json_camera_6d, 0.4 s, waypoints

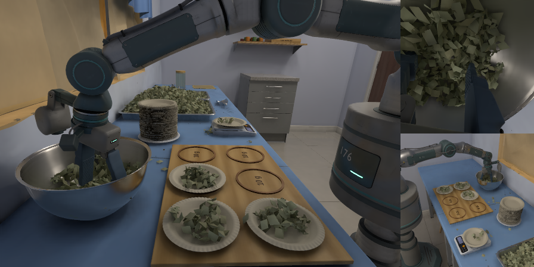R -256 104 511, -24 88 40, -90 -36 25, 88. Base. Camera 342, 3 -94 -33
{"arm": {"position": [-0.256, 0.104, 0.511], "rotation": [-0.360, 0.303, -0.882, -0.902, -0.355, 0.246], "gripper": 0.088}, "base": [0.000, 0.000, 0.000]}

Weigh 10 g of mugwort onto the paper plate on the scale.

{"arm": {"position": [-0.254, 0.136, 0.522], "rotation": [-0.400, 0.299, -0.866, -0.892, -0.341, 0.295], "gripper": 0.054}, "base": [0.000, 0.000, 0.000]}
